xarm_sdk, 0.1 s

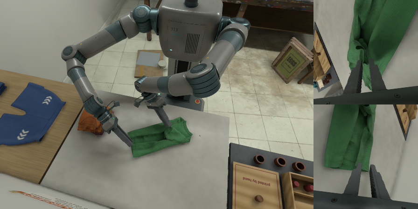R 656 -164 57, 32 70 -64, 63 35 69, 21. L 501 1 44, 38 60 -70, -33 -62 -71, 17. Base. Camera 882 56 875, -50 -15 -85, -25 97 -2
right.set_servo_cartesian([656.1, -163.8, 57.4, 132.7, -19.2, 138.6])
right.set_gripper_position(139)
left.set_servo_cartesian([500.6, 1.1, 44.4, -134.7, -2.3, -30.1])
left.set_gripper_position(115)
base.move(0.0, 0.0, 0.0)

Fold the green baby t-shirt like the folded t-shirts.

right.set_servo_cartesian([650.8, -176.2, 71.4, 134.9, -21.7, 132.4])
right.set_gripper_position(159)
left.set_servo_cartesian([496.3, -9.6, 51.6, -134.7, -2.4, -30.0])
base.move(0.0, -0.1, 0.0)
